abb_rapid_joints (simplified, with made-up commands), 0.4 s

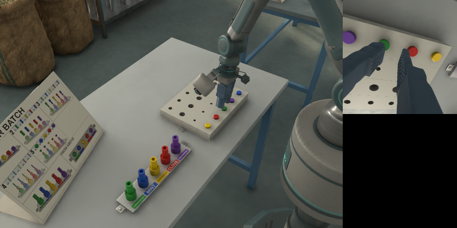R joints 17 33 127 25 23 -26, 446 -87 82, 4 16 -99, 25 96 16, 25. Torso joints 269. Base. Camera 220 849 929, 31 -66 -68, -92 -39 -4
MoveAbsJ [17.2,32.7,126.7,25.0,22.7,-26.0], v10, fine, tool0;
g_MoveTo 25.4;
Set_torso [268.8];
Set_base [0.0,0.0,0.0];

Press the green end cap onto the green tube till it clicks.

MoveAbsJ [19.4,34.4,126.8,25.8,21.3,-29.2], v60, fine, tool0;
Set_base [0.2,0.1,0.0];
